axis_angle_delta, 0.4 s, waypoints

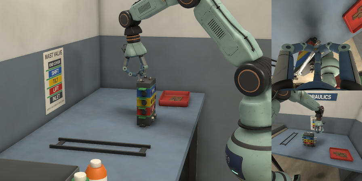R 299 -433 175, -16 2 -99, -98 10 16, 13, tips 0 -17 131, 13 7 130, -9 9 131. Base. Camera 605 1311 505, -16 -96 -22, -99 16 0

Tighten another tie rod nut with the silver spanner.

position: -1.3 0.4 0.1; rotation: -0.02 -0.05 -1.00 4.7; gripper: 0.0; thumb: -0.1 1.2 -0.8; index: -1.4 -0.9 -1.0; middle: 1.2 -1.0 -1.3
base: 0.0 0.0 0.0
